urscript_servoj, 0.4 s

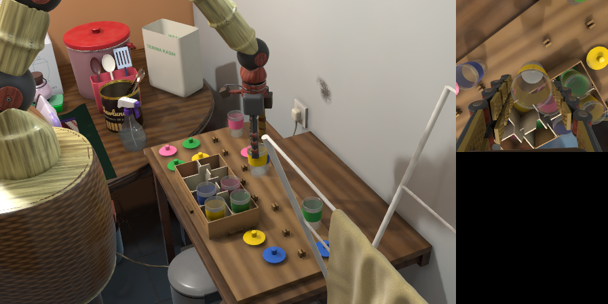R joints -14 29 37 80 0 33 37, 618 142 214, 1 0 -100, -40 -92 0, 55. Torso joints 418. Base. Camera 253 -1132 1085, 18 81 -56, 97 -25 -5
servoj([-0.2357, 0.5143, 0.6408, 1.3980, -0.0036, 0.5734, 0.6484])
rq_move(149)
set_torso([0.418])
set_base([0.000, 0.000, 0.0000])

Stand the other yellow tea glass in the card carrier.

servoj([-0.3676, 0.3853, 0.6881, 1.5394, 0.0180, 0.5286, 0.4320])
rq_move(160)
set_base([0.000, 0.000, 0.0001])
